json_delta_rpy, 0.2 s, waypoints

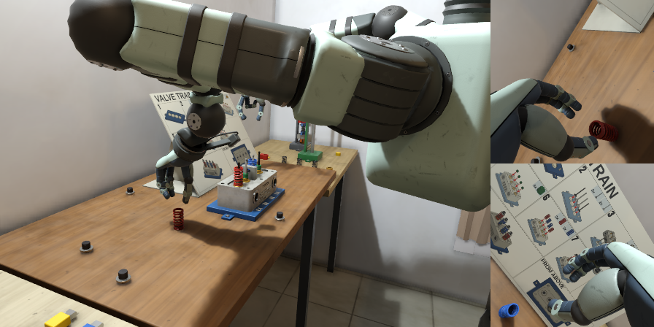R 662 -151 191, 0 0 -100, 86 52 0, 34, tips 12 16 104, 20 63 105, 5 63 105, -8 34 55. L 478 224 76, 0 0 -100, -98 -20 0, 35, tips 13 -15 105, 20 -63 105, 5 -63 105, -8 -34 56. Base. Camera -137 584 350, 72 -64 -27, -66 -75 3

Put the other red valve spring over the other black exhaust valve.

{"right": {"position": {"x": -0.1, "y": 0.5, "z": 0.2}, "thumb": {"thumb_x": 0.2, "thumb_y": 0.5, "thumb_z": 0.1}, "index": {"index_x": 0.0, "index_y": 0.1, "index_z": 0.0}, "middle": {"middle_x": 0.0, "middle_y": 0.1, "middle_z": 0.0}, "ring": {"ring_x": 0.0, "ring_y": 0.0, "ring_z": 0.1}}, "left": {"position": {"x": -1.1, "y": 0.0, "z": 0.1}, "rotation": {"roll": -0.2, "pitch": -0.1, "yaw": -0.4}, "thumb": {"thumb_x": -0.1, "thumb_y": -0.3, "thumb_z": 0.0}, "index": {"index_x": 0.1, "index_y": -0.7, "index_z": 0.0}, "middle": {"middle_x": 0.1, "middle_y": -0.7, "middle_z": 0.1}, "ring": {"ring_x": 0.0, "ring_y": 0.0, "ring_z": 0.3}}, "base": {"forward": -0.1, "left": -0.8, "turn_left": 0.1}}
